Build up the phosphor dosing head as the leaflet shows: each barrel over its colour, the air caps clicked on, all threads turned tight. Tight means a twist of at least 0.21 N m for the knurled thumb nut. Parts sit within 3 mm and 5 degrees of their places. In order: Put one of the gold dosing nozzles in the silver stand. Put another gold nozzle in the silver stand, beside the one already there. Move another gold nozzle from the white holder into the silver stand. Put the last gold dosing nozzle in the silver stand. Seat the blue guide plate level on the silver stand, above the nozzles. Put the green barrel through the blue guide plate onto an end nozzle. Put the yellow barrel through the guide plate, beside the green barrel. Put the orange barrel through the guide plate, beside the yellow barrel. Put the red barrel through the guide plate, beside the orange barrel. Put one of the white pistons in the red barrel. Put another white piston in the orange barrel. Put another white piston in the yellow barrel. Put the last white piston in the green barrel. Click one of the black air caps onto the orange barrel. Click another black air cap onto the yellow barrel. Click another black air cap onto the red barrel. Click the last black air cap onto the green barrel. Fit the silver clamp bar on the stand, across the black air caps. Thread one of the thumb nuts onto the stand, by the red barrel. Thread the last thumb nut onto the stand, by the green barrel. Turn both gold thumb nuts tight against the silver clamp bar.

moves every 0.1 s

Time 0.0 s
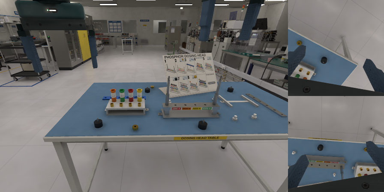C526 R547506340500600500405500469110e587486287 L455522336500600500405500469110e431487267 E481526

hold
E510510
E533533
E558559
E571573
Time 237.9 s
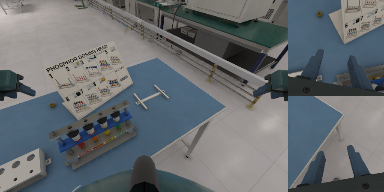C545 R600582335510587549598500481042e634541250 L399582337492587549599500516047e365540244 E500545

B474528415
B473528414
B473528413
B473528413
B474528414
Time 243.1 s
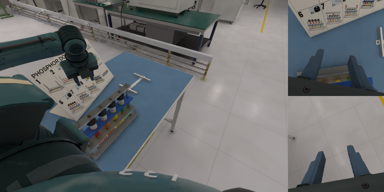C545 R640582256537587534569500427042e614541163 L435593367476592530577499564047e387544307 E536545

L456512488497465497500e492501482
L456511488497464497500e491502480
L457511489498464496500e493502482
L457512489498464496500e493503481
L457512488499465496500e494504481
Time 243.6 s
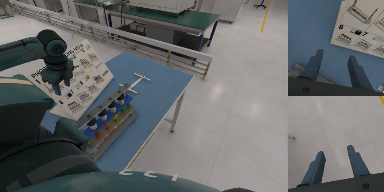C545 R640582256537587534569500427042e614541163 L412599361470595507521499598047e383545298 E536545

L458511489500465496500e495505482
L458512489500464496500e496505484
L459511490500464496500e497505486
L459512490501465496500e497504485
L459512490502465496500e498506487
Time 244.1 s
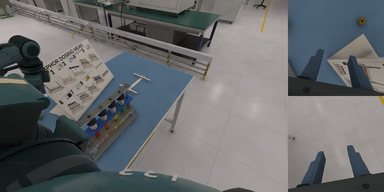C545 R640582256537587534569500427042e614541163 L390605356479597490456500590047e381548289 E536545

L459511490502464497500e498506487
L459511491503464497500e499507490
L459511492503465497500e500508491
L459512492504465498500
L461514494504465499500
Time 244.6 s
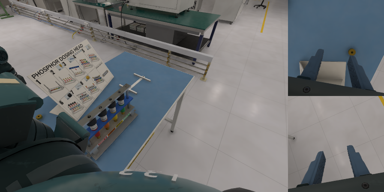C545 R640582256537587534569500427042e614541163 L368612351493599486410500544047e380552284 E536545

L465516496504465499500
L474520503504465499500
L483526509504464500500
L492533516504464500500e506515518
L498537521504465501500
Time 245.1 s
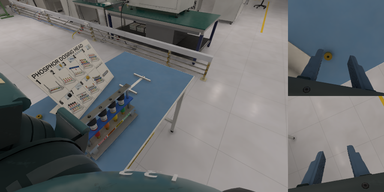C545 R640582256537587534569500427042e614541163 L356624354502600492402500479047e382556289 E536545

L501539523504465501500
L502539523504465502500
L502536521503467502500e513518523
L501531519503472502500e515522520
L501522514502479502500e514521515
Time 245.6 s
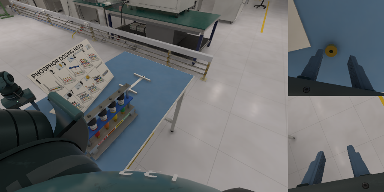C545 R640582256537587534569499427042e614540163 L356643365501600499432500427047e389565302 E536545

L501515509501486501500e512516510
hold
L500503501
L500500501501500500500
hold
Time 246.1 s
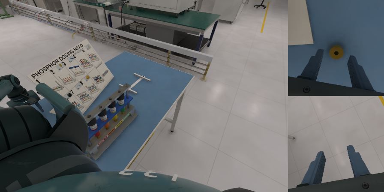C545 R640582256537587534569499427042e614541163 L356647367500600500441500419047e392570305 E536545

hold
L499504500
L499509500
L499515500
L500518500
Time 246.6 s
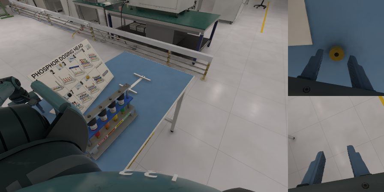C545 R640582256537587534569500427042e614541163 L356651367500600501441501419047e394573307 E536545

L500516500
L500511500
L500506500500500501500
hold
hold
